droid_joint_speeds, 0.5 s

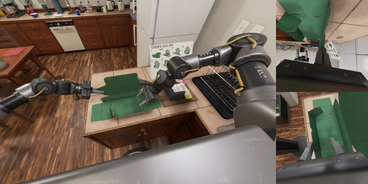R joints 96 39 -112 127 -37 -9 78, 431 -94 153, 9 57 -82, 99 1 12, 56. L joints 66 48 -78 96 -40 20 44, 553 143 151, 10 -85 -52, 99 2 16, 2. Torso joints 868. Head -12 52. Camera 122 -16 642, 60 -13 -79, -21 -98 0

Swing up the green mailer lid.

[-0.07, 0.37, 0.15, -0.62, 0.36, 0.98, -0.54, 0.49, -0.01, -0.01, -0.01, -0.03, 0.01, 0.01, -0.02, 1.00, 0.007, 0.00, 0.00]
